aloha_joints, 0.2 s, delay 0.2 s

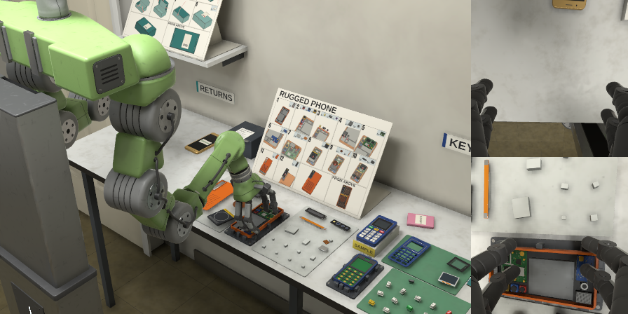R joints -14 -22 45 81 123 117 -30, 465 -180 46, 21 -26 -94, -98 -6 -20, 75, tips 18 -46 146, 18 45 147, -18 46 146, -18 -45 147. L joints 19 1 76 29 130 134 -159, 532 357 164, 0 0 -100, 0 -100 0, 126, tips 18 74 147, 18 -74 147, -18 -74 147, -18 74 147. Torso joints 778. Base. Camera -617 -1088 1077, 63 59 -50, 66 -75 -3
[0.339, 0.010, 1.324, 0.512, 2.274, 2.339, -2.777, 1.00, 0.018, 0.074, 0.147, 0.018, -0.074, 0.147, -0.018, -0.074, 0.147, -0.018, 0.074, 0.147, -0.241, -0.388, 0.788, 1.416, 2.154, 2.042, -0.525, 0.59, 0.018, -0.046, 0.146, 0.018, 0.045, 0.147, -0.018, 0.046, 0.146, -0.018, -0.045, 0.147, 0.778, 0.000, 0.000, 0.000]

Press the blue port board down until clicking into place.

[0.337, 0.024, 1.312, 0.505, 2.275, 2.336, -2.773, 1.00, 0.018, 0.074, 0.147, 0.018, -0.074, 0.147, -0.018, -0.074, 0.147, -0.018, 0.074, 0.147, -0.239, -0.364, 0.738, 1.395, 2.189, 1.979, -0.480, 0.59, 0.018, -0.045, 0.146, 0.018, 0.045, 0.147, -0.018, 0.045, 0.146, -0.018, -0.045, 0.146, 0.778, 0.000, 0.000, 0.000]
